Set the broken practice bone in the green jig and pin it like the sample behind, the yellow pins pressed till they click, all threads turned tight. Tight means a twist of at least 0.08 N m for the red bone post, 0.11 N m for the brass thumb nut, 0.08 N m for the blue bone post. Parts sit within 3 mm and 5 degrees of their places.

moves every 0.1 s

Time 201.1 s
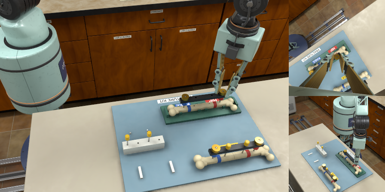C546 R574667421499600500586500449025e490507454

R500500500500518499500
hold
R500500500500501500500
R500500500
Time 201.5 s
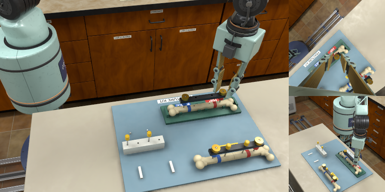C546 R574667421500600500577500436036e490507454

hold
hold
R500496500
R499491499
R493486496
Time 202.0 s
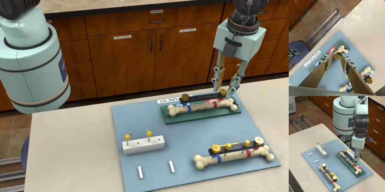C546 R574666421500600500577500436036e489506455

R486486491500501500497
R476489484500502500500
R467494478501502500500
R460498473501502500500
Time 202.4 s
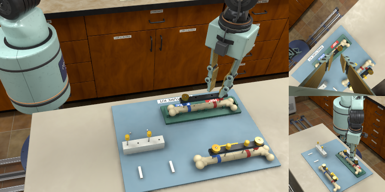C546 R566661416500600500576500435033e482500452

R456500470500503501500
R455501470500503501500
R456501470500503501497
R455501470499503501500
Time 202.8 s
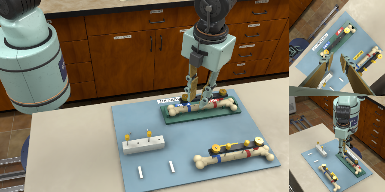C546 R545662402501600501573500431033e471495444

R455502470499503502496
R454502470499503502500
R455502470500503502500
R456501470500503502500
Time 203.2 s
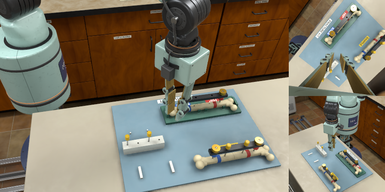C546 R525662390501600501570500428029e461491437

R458502471499503502500
R463505475
R471506481499501502500
R482505488
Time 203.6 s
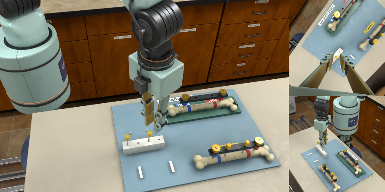C546 R510664379501600501567500426029e453489431

R492505494499501501500
R498503498
hold
hold
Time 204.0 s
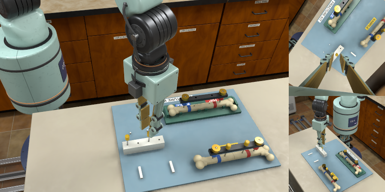C546 R507665377501600500567500425029e452490429

hold
R500504500
R500507500
R500512500
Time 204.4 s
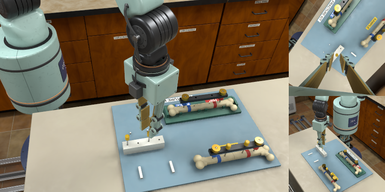C546 R507666377500600500567500426029e453491429

R500514500
R500512500
R500507500
R500503500
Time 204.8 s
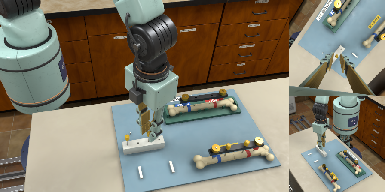C546 R507671377500600500567500425029e455493427

R500501500
hold
R500500500500500500471
R500500500
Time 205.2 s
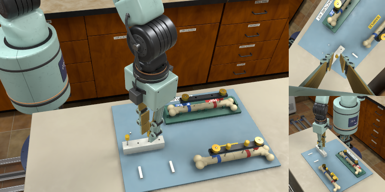C546 R507672377500600500567500425028e455493427

hold
hold
hold
hold
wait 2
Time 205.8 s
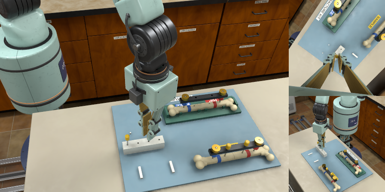C546 R507672377500600500567500425012e455493427

R500496500
R500491500
R500482500
R500476500
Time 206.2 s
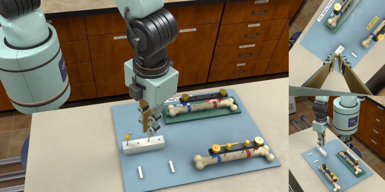C546 R507668377500600500567500425012e453491428

R500469500
R501467501500501501500
R509466508501504501500
R519469517501507501500
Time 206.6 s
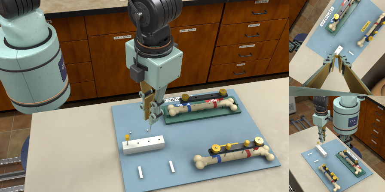C546 R510652380500600500564500423012e448485435

R528474526501511500500
R534481532501513500500
R538490535501513499500
R540496537502513499500
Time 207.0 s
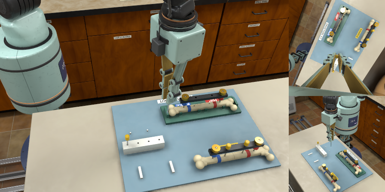C546 R524645393499600500548500412012e452483445

R539500537502514498500
R539501537502513498500
R538505536502513498500
R536509534501512498500
